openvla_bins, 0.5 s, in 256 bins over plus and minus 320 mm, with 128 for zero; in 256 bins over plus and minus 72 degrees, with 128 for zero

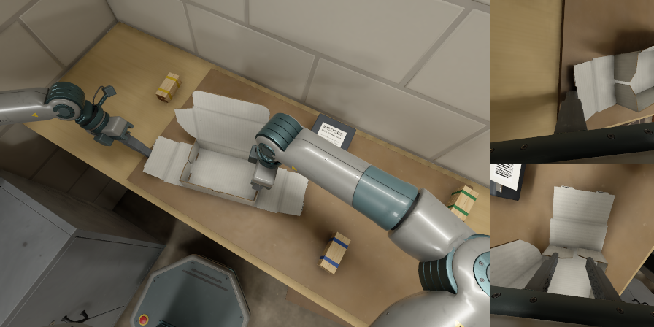R 42 34 710, -8 32 94, -29 90 -33, 59. L -307 -34 796, 44 43 78, 85 7 -52, 0. Base. Camera 764, -1 -36 -93

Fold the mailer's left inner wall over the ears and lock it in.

128 128 128 128 128 128 121 150 130 116 125 137 124 30 128 128 128
